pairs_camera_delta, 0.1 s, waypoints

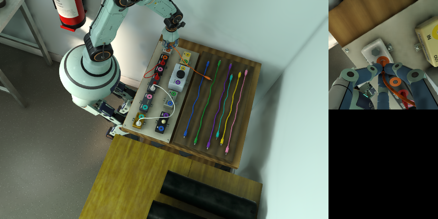R 25 -354 1651, -7 42 91, 20 89 -40, 5, tips 0 -10 147, 9 6 147, -9 5 147. Base. Camera 2196, 8 -42 -90

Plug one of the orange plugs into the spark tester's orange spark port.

position x=-1 y=+3 z=+5 rotation rx=+0.0 ry=-0.1 rz=+0.0 grip=-2 thumb thumb_x=+0 thumb_y=+1 thumb_z=+0 index index_x=-1 index_y=-1 index_z=+0 middle middle_x=+1 middle_y=-1 middle_z=-1 | base forward=-1 left=+0 turn_left=+0.0
